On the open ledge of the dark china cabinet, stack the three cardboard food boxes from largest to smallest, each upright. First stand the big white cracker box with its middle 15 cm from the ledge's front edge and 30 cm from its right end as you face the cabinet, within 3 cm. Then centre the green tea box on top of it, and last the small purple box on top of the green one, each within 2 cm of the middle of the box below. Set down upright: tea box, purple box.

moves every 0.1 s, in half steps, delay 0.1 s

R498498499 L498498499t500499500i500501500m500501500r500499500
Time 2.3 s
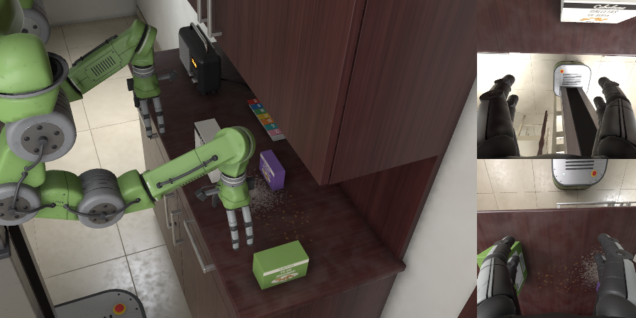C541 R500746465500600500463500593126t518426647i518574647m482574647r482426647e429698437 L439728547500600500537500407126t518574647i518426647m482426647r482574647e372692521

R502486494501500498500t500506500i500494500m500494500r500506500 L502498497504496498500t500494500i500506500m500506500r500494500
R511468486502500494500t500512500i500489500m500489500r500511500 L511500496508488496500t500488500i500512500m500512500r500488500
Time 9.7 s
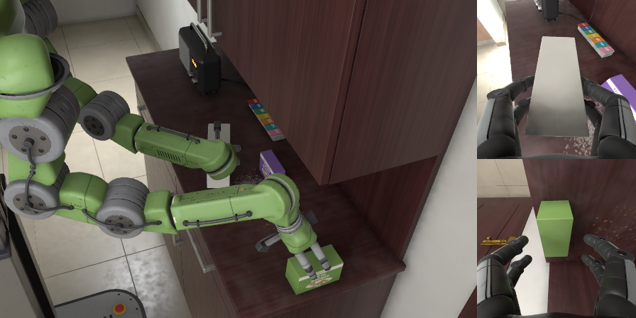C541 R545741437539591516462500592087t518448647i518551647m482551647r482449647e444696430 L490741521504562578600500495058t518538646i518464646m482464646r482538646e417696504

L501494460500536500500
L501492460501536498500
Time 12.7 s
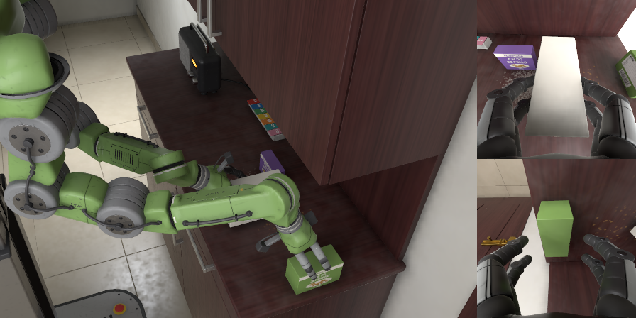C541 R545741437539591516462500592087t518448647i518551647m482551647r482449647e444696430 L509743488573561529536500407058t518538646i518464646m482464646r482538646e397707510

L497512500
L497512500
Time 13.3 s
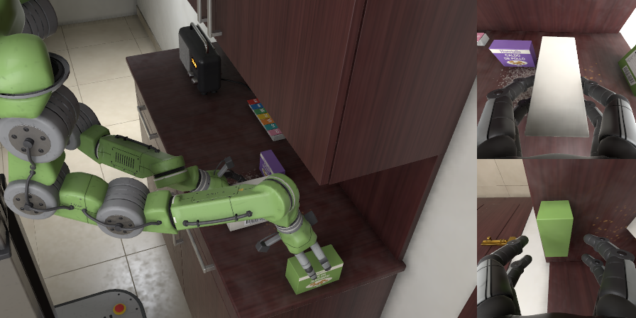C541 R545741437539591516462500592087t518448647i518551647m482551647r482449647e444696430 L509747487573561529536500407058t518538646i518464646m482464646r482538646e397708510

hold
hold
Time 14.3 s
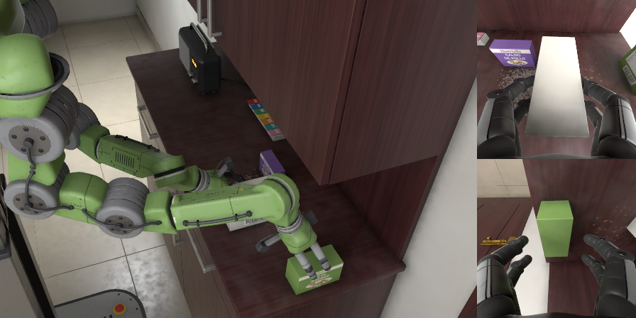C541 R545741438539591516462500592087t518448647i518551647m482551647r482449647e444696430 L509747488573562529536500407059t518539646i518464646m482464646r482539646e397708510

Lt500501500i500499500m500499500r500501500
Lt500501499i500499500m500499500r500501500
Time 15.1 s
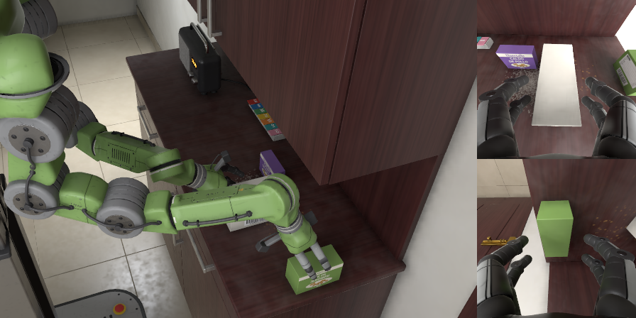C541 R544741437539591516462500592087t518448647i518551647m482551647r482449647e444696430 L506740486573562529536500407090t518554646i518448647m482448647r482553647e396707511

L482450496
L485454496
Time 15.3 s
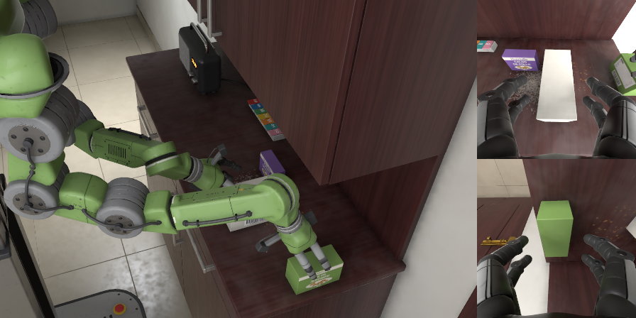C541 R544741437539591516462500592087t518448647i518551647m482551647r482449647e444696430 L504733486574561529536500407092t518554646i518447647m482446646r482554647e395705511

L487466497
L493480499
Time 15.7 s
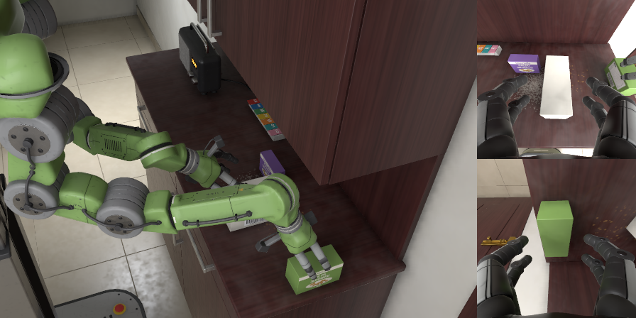C541 R544741437539591516462500592087t518448647i518551647m482551647r482449647e444696430 L503728485573562529536500407092t518554646i518446647m482446646r482554646e395704511

hold
hold
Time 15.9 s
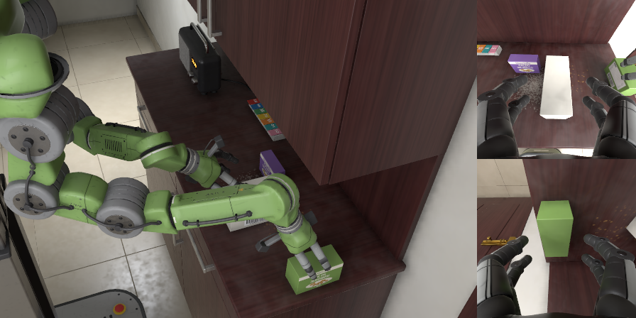C541 R545741437539591516462500592087t518448647i518551647m482551647r482449647e444696430 L503728485573562529536500407092t518554646i518446647m482446646r482554646e395704511

R503512502 L507492523500500497500t500504500i500495500m500495500r500505500
R509528505t500504500i500498500m500498500r500502500 L517486549502500494500t500510500i500490500m500490500r500510500
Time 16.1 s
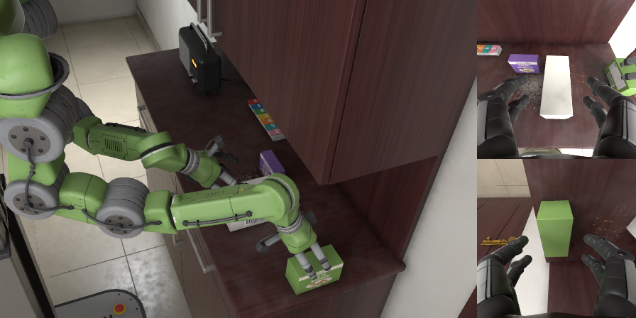C541 R545742438539591516462500592087t518448647i518551647m482551647r482449647e444697430 L504728487574561529536500407094t518555647i518446647m482445646r482555647e395704511

R512538507t500506500i500495500m500495500r500504500 L525482571505498491500t500513500i500485500m500486500r500514500
R512542507r500505500 L531482583503498490500t500511500i500489500m500489500
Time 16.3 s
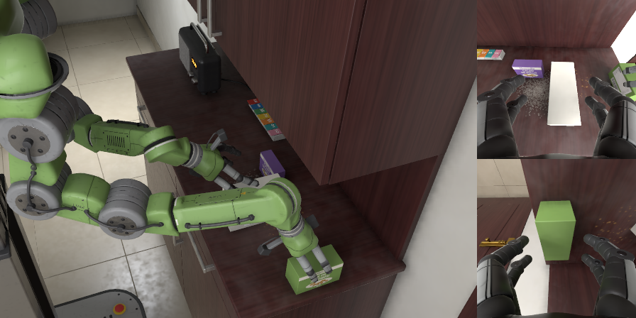C541 R546746438539591516462500592082t518451647i518550647m482550647r482450647e446698430 L507726494575558530537500407111t518564647i518437647m482437647r482563647e394705513

R512536507i500495500m500495500r500505500 L534490589504500488500
R509530505i500495500m500495500r500505500 L535500591504500488500
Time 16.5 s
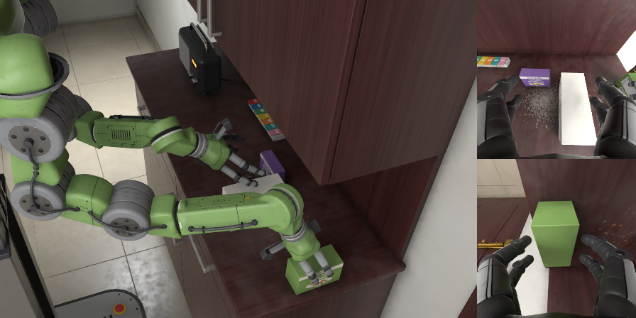C541 R548750439539591516462500592078t518454647i518547647m482547647r482452647e446698430 L510725502577556531537500407121t518569647i518431647m482432646r482568647e394705515

R505522504t500501500i500495500m500495500r500505500 L533516590504500488500
R502514501t500502500i500495500m500495500r500505500 L531532586506500487500t500499500
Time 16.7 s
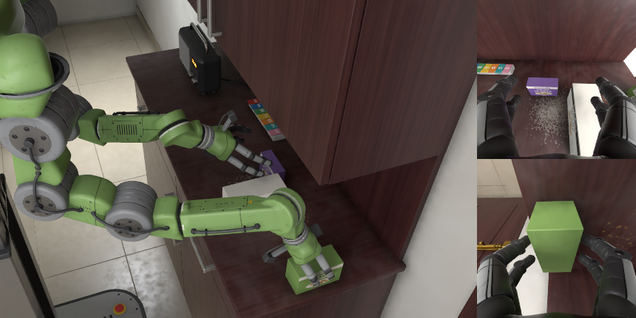C541 R549753439539591516462500592074t518454647i518545647m482545647r482455647e447699430 L514725511579553531537500407123t518570647i518431647m482431646r482569646e393706517

R499506502t500503500i500495500m500495500r500505500 L531544580504500488500
Rt500504500i500495500m500495500r500505500 L529548576504498488500
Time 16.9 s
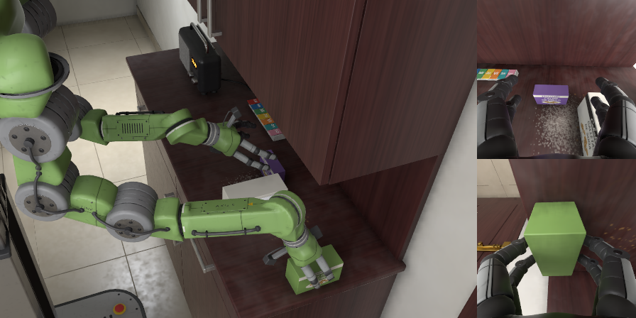C541 R549755439539591516462500592070t518455647i518542647m482542647r482458647e448700430 L518730521581548532537500407122t518569647i518431647m482431647r482569646e393708519

Rt500505500i500495500m500495500r500505500 L525544565503498490500
Rt500505500i500495500m500495500r500505500 L519534551503500492500
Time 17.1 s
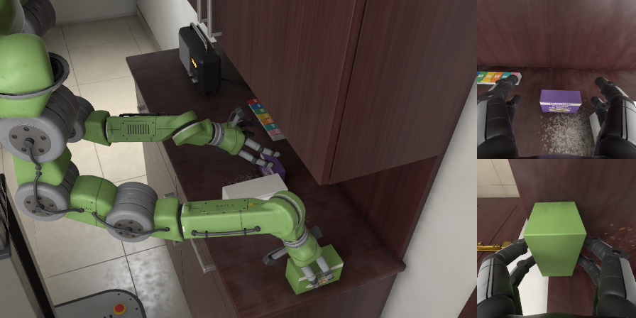C541 R549755439539591516462500592065t518458647i518539647m482539647r482461647e448700431 L521735529583545534538500407122t518569647i518431647m482431647r482569646e393710520

Rt500505500i500495500m500495500r500505500 L509518527
Rt500505500i500495500m500495500r500501500
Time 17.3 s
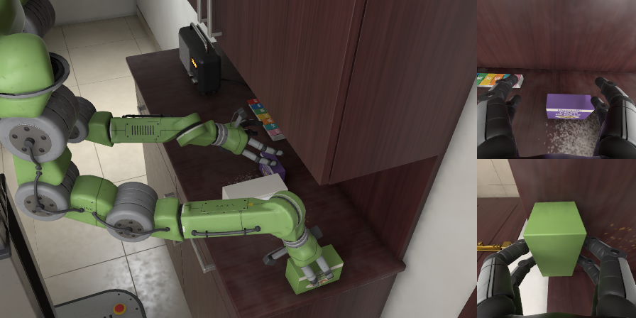C541 R549755439539591516462500592060t518461647i518537647m482537647r482463647e448700431 L524738534584543534538500407122t518569647i518431647m482431647r482569646e394711521

Rt500505500i500500499m500500499
Rt500503499i500494499m500494499r500506499
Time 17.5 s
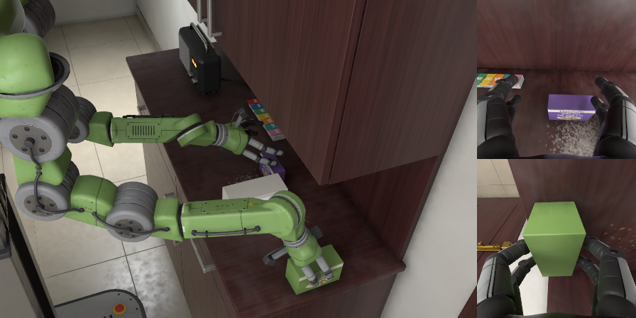C541 R549755439539591516462500592057t518463647i518536647m482536647r482462647e448700431 L524738534584543534537500407122t518569647i518431647m482431647r482569646e394712521

Rt500510498i500485497m500485497r500517497 L497500500
Rt500515496i500475494m500475494r500525494
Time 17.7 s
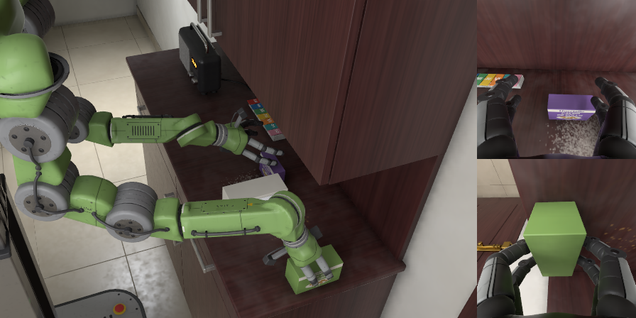C541 R549755439539591516462500592056t518463647i518536646m482536646r482463647e448700431 L524738534584543534538500407122t518569647i518431647m482431647r482569646e394712521

Rt500517497i500475494m500474494r500525494
Rt500516497m500476494
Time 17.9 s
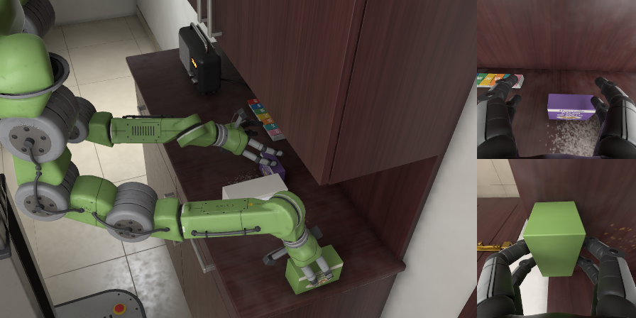C541 R549755439539591516462500592053t518464646i518534646m482534646r482465646e448700431 L524739534584543534537500407122t518569647i518431647m482431647r482569646e394712521

R496490502
R492476507r500525494
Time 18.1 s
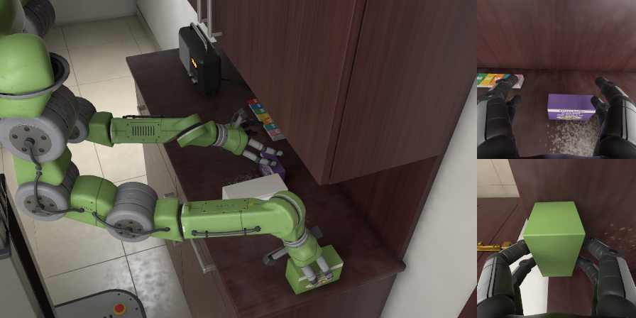C541 R549755439539591516462500592053t518465646i518533646m482534646r482465646e448700431 L524739534584543534538500407122t518569647i518431647m482431647r482569646e394712521

R486464517
R475454531
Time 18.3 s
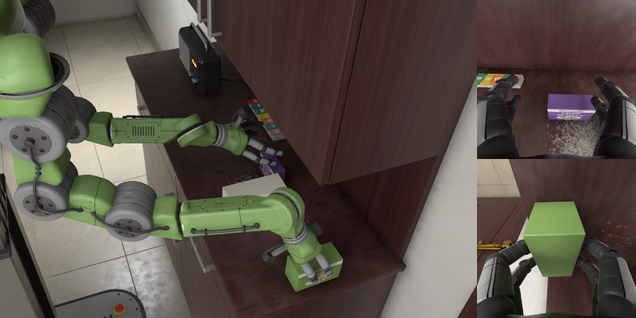C541 R549752440539591516462500592053t518465646i518533646m482534646r482465646e447700431 L524739534584543534538500407122t518569647i518431647m482431647r482569646e394712521

R466450547
R457446558
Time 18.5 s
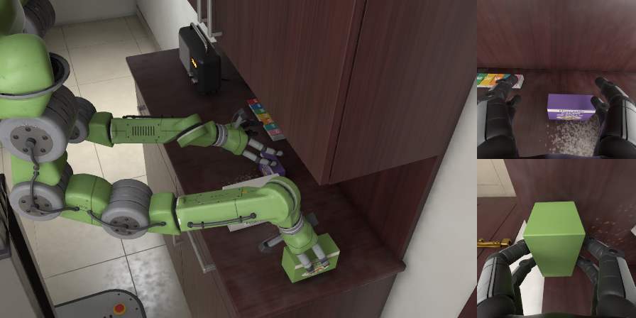C541 R546747444539591516462500593053t518465646i518533646m482534646r482465646e445699432 L524739534584543534538500407122t518569647i518431647m482431647r482569646e394712521

R452446564
R451446566
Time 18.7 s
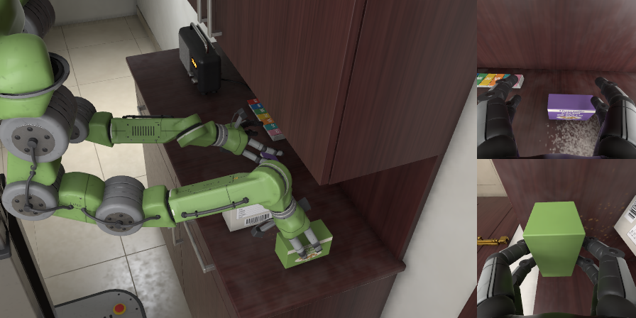C541 R540739452540590516462500593053t518465646i518533646m482534646r482465646e440698434 L524739534584543534538500407122t518569647i518431647m482431647r482569646e394712521

R451446568e476484517
R451446568e480482515
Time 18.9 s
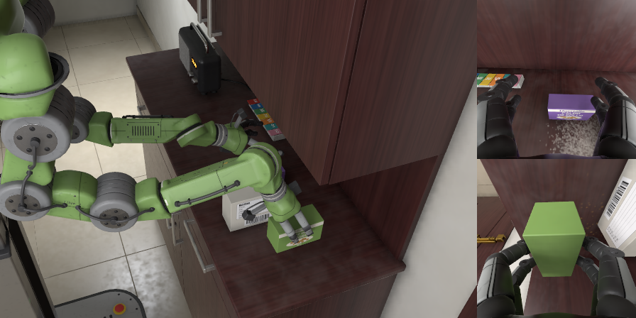C541 R536735458540590516462500593053t518465646i518533646m482534646r482465646e438698435 L524739534584543534538500407122t518569647i518431647m482431647r482569646e394712521

R451448568e480482512 Le503496500
R451452566e486492514 L497500500
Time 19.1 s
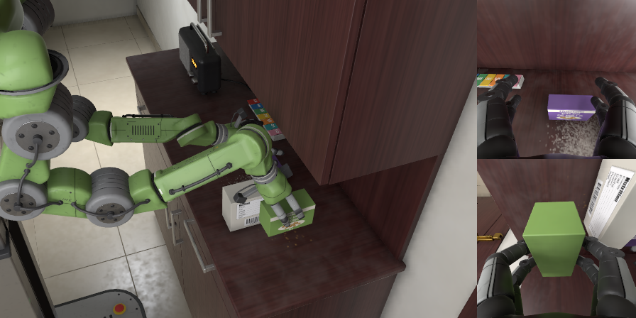C541 R531729465540590516462500593053t518465646i518533646m482534646r482465646e435696436 L524738534584543534538500407122t518569647i518431647m482431647r482569646e394711521

R452458564e490500515
R453470562502502501500
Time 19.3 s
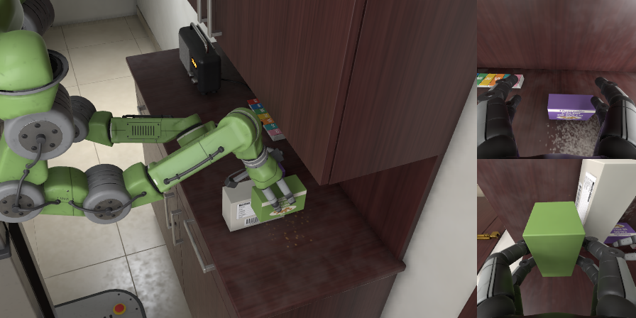C541 R526724472540590516462500593053t518465646i518533646m482534646r482465646e433695438 L524739534584543534538500407122t518569647i518431647m482431647r482569646e394711521

R454482561
R457494558
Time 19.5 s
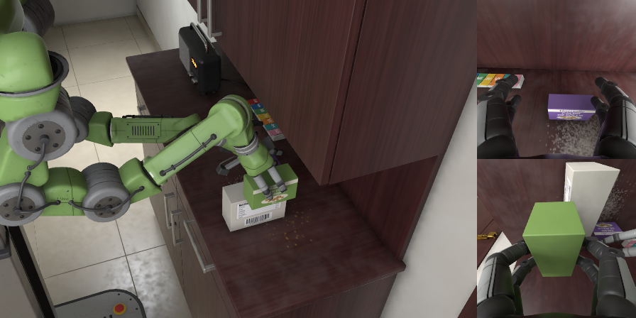C541 R521722479540590516463500593053t518465646i518533646m482534646r482465646e432695439 L524738534584543534538500407122t518569647i518431647m482431647r482569646e394712521

R463504550
R469506539
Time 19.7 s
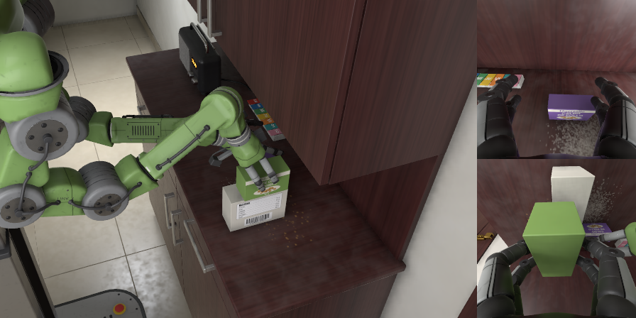C541 R517722485540591516463500593053t518465646i518533646m482534646r482465646e430695440 L524738534584543534538500407122t518569647i518431647m482431647r482569646e394712521

R480504525
R490502510
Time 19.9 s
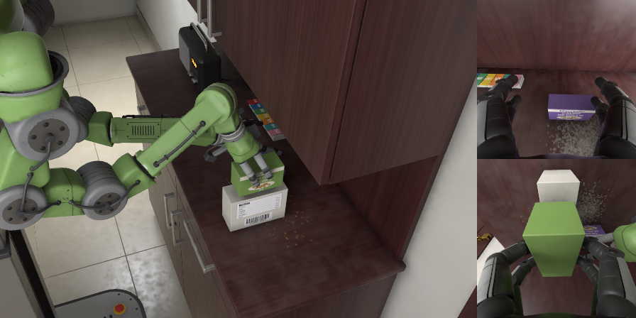C541 R514722489539591516463500593053t518465646i518533646m482534646r482465646e429696441 L524738534584543534538500407122t518569647i518431647m482431647r482569646e394712521

hold
hold
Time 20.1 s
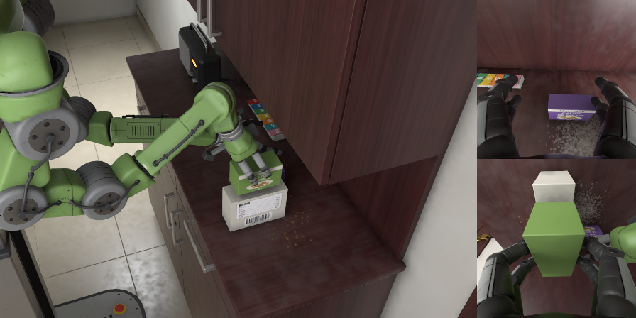C541 R514723490539591516463500593053t518465646i518533646m482534646r482465646e429696441 L524738534584543534538500407122t518569647i518431647m482431647r482569646e394712521

hold
hold
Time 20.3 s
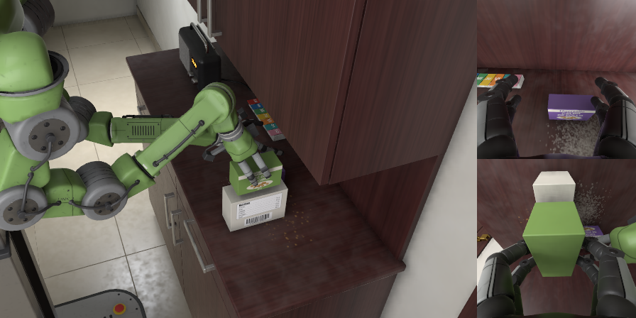C541 R514723489539591516463500593053t518465646i518533646m482534646r482465646e429696441 L524738534584543534538500407122t518569647i518431647m482431647r482569646e394712521

R497502500
R499508502
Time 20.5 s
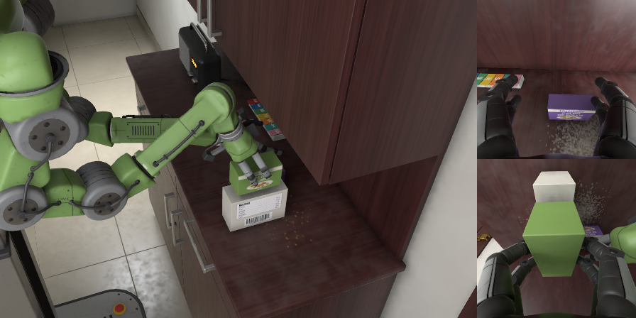C541 R514723489539591516463500593053t518465646i518533646m482534646r482465646e429696441 L524738534584543534538500407122t518569647i518431647m482431647r482569646e394712521

R499514502
R498516499
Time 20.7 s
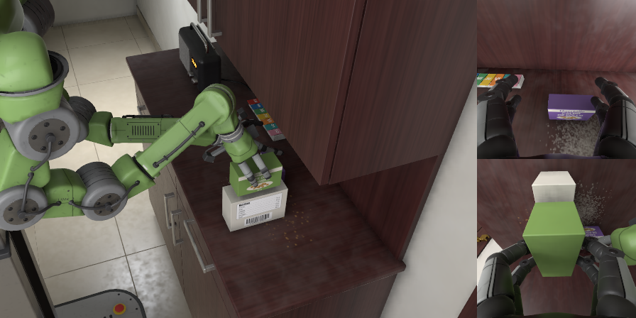C541 R514724490539591516463500593053t518465646i518533646m482534646r482465646e429696441 L524738534584543534538500407122t518569647i518431647m482431647r482569646e394712521

R498514499
R498510499
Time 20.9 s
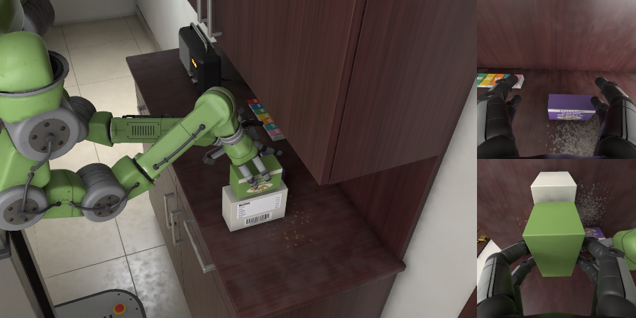C541 R514726490539591516463500593053t518465646i518533646m482534646r482465646e429697441 L524738534584543534538500407122t518569647i518431647m482431647r482569646e394712521

R497504500498502499500
hold
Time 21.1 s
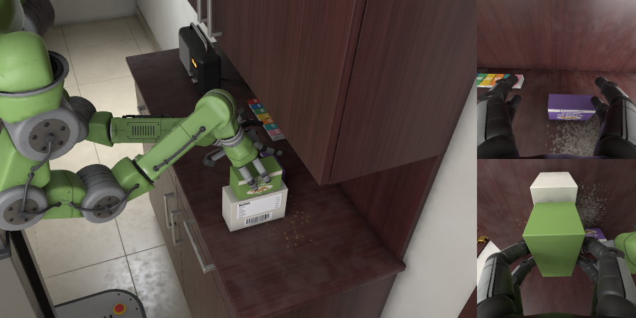C541 R514727490539591516463500593053t518465646i518533646m482534646r482465646e428698441 L524738534584543534538500407122t518569647i518431647m482431647r482569646e394712521

R497498500500500500500
hold
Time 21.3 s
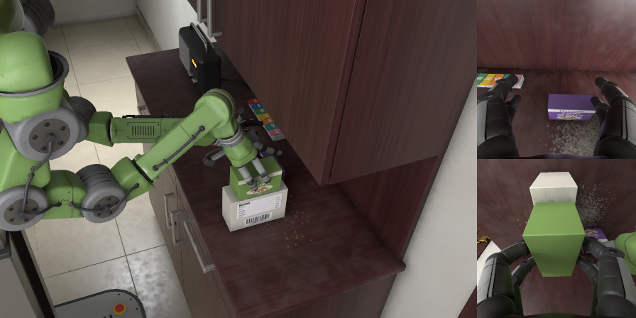C541 R514727490540591515464500593053t518465646i518533646m482534646r482465646e428698441 L524738534584543534538500407122t518569647i518431647m482431647r482569646e394712521

Rt500512498i500482496m500482496r500519496
R498500499t500504499i500494499m500494499r500507499
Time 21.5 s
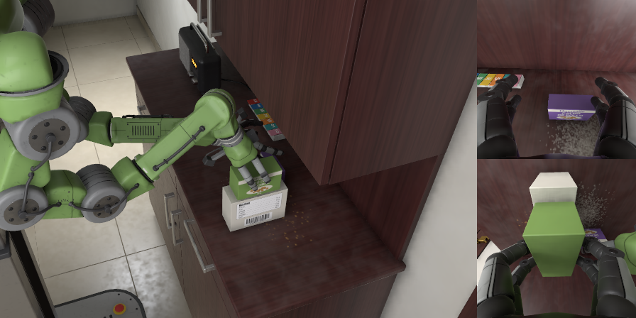C541 R514727490539591515463500593053t518465646i518533646m482534646r482465646e428698441 L524738534584543534538500407122t518569647i518431647m482431647r482569646e394712521

Rt500499500i500501500m500501500r500499500
Rt500499500i500501500m500501500r500499500
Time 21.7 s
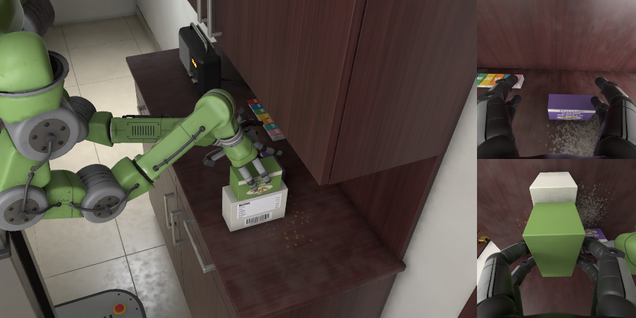C541 R514727490539591515463500593054t518464646i518534646m482535646r482464646e428698441 L524738534584543534538500407122t518569647i518431647m482431647r482569646e394712521

Rt500498500i500501500m500501500r500499500
Rt500498500i500501500m500501500r500498500
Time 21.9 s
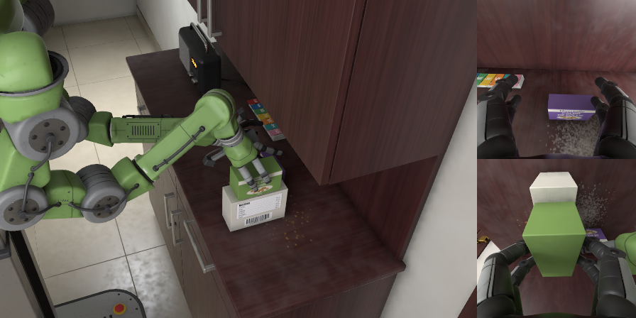C541 R514727490539591515463500593057t518462646i518536646m482536646r482463647e428698441 L524738534584543534538500407122t518569647i518431647m482431647r482569646e394712521

R497496500t500495500i500506500m500506500r500495500
R492482497t500490500i500513500m500513500r500488500
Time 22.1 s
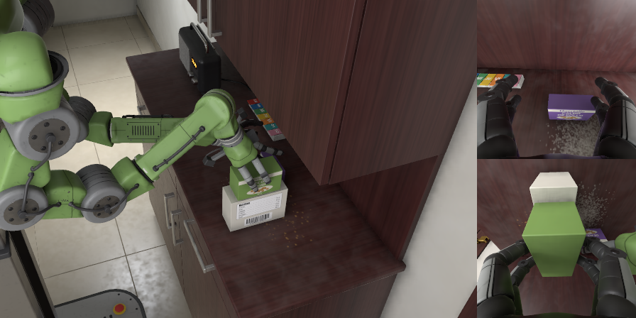C541 R514727490539591515463500593061t518460646i518537646m482538646r482461647e428698441 L524738534584543534538500407122t518569647i518431647m482431647r482569646e394712521

R488466496t500488500i500515500m500514500r500487500
R482452494i500510500r500491500
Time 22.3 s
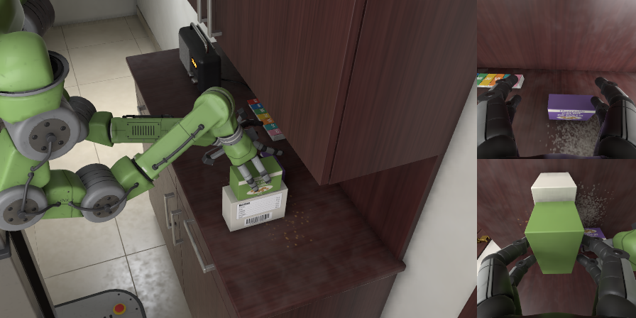C541 R513724489539591515463500593078t518453646i518547647m482547647r482453647e428697441 L524738534584543534537500407122t518569647i518431647m482431647r482569646e394712521

R481446492t500496500e502486501
R482450494e506496505 Le502498501
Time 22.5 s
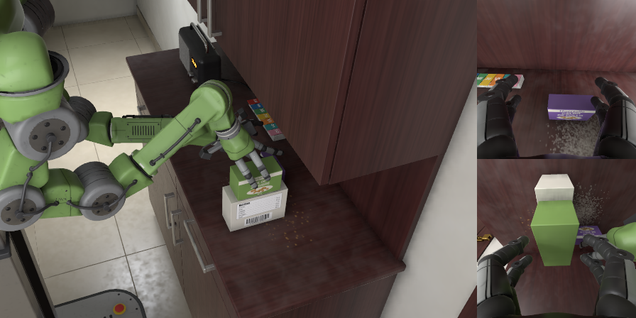C541 R511718488540591516463500593086t518449646i518551647m482551647r482449647e428695441 L524738534584543534537500407122t518569647i518431647m482431647r482569646e394712521

R485460496e508498506
R491476498e505496504
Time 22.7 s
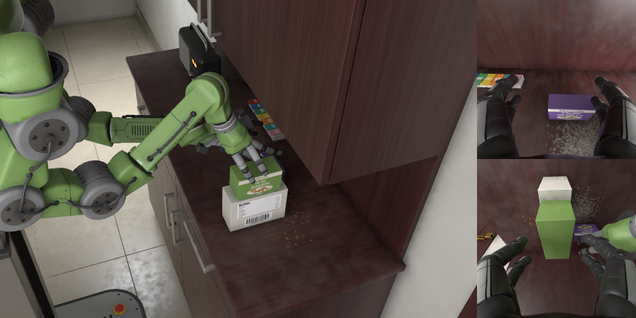C541 R510714488540590516463500593086t518449646i518551647m482551646r482449647e428695441 L523738534584543534537500407122t518569647i518431647m482431647r482569646e394711521

Re503498502
hold
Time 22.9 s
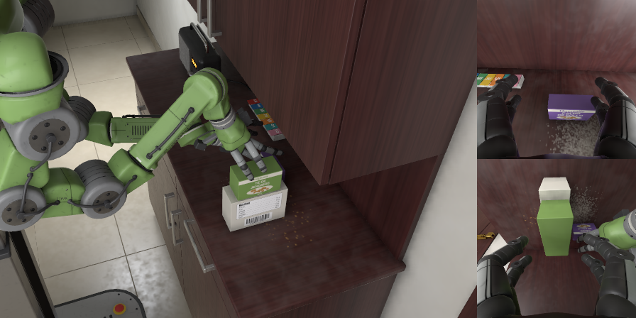C541 R509713488539591516463500593086t518449646i518551647m482551646r482449647e429695441 L524738534584543534537500407122t518569647i518431647m482431647r482569646e394711521

hold
R503494480t500502500i500499500m500499500r500501500 L504496485
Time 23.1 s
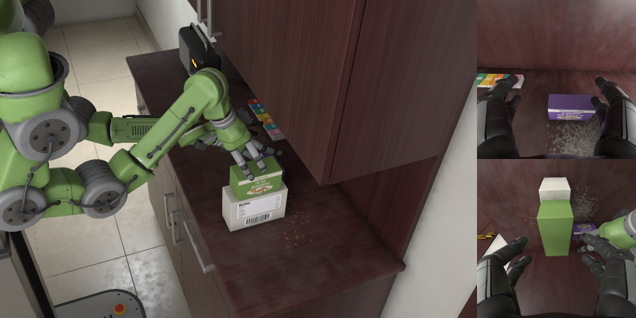C541 R509713488539591515463500593086t518449646i518551647m482551646r482449647e429695441 L524738534584543534538500407122t518569647i518431647m482431647r482569646e394711521

R511490457 L511496470
R518486438t500501500e507504488 L515504466e512496494
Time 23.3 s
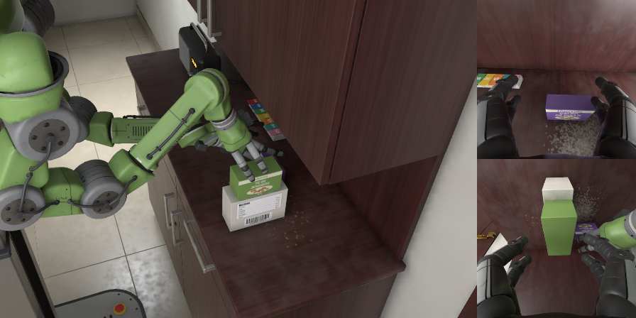C541 R510712485539591515463500593085t518450646i518551647m482551646r482449647e429695441 L525738532584542534538500407122t518569647i518431647m482431647r482569646e395711521

R523484426m500499500 L512516469501502498500
R525486420 L509530476
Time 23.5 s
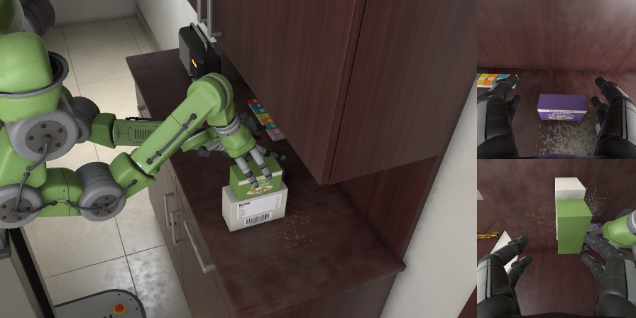C541 R512710478539591516463500593084t518450646i518550647m482551646r482450647e429695439 L526739528584542534537500407122t518569647i518431647m482431647r482569646e397711520

R525490417 L503544490t500497500i500502500m500503500r500497500
R523496416 L500548497t500495500i500504500m500505500r500495500
